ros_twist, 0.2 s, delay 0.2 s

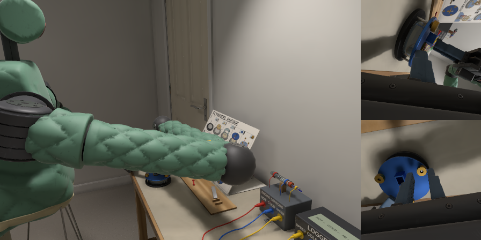R 556 133 71, 0 0 -100, 2 -100 0, 26. L 494 222 51, 53 -78 -32, 32 -16 93, 0. Base. Camera 178 -965 615, 37 89 -26, 92 -40 -5

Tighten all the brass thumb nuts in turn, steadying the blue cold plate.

right_twist: {linear: {x: -0.057, y: 0.031, z: 0.001}, angular: {x: -0.01, y: 0.00, z: 2.23}}
right_gripper: {position: 0.026}
left_twist: {linear: {x: 0.000, y: 0.000, z: 0.000}, angular: {x: 0.00, y: 0.00, z: 0.00}}
left_gripper: {position: 0.000}
cmd_vel: {linear: {x: 0.000, y: 0.000}, angular: {z: 0.00}}
